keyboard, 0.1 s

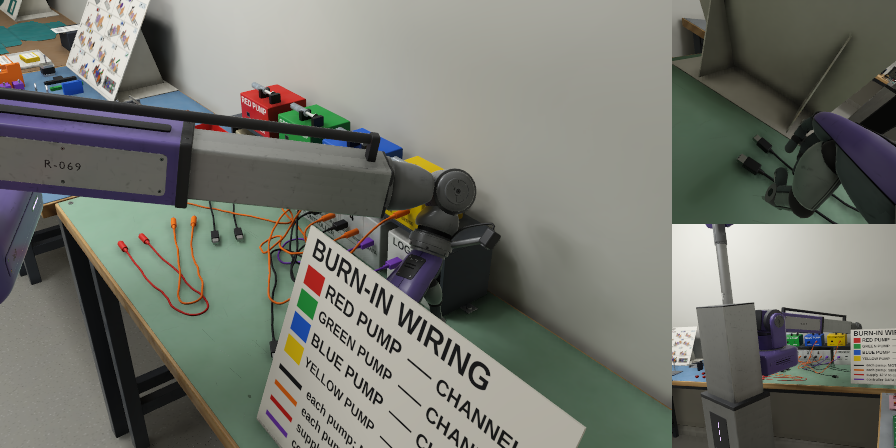R 119 664 769, 16 97 -17, -77 1 -64, 9, tips 17 28 104, 18 68 105, 6 37 87, -8 31 78, -18 32 70. Base. Camera 1530, 0 51 86, 100 1 0

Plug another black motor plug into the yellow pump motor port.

> d1 f3 s1 e1
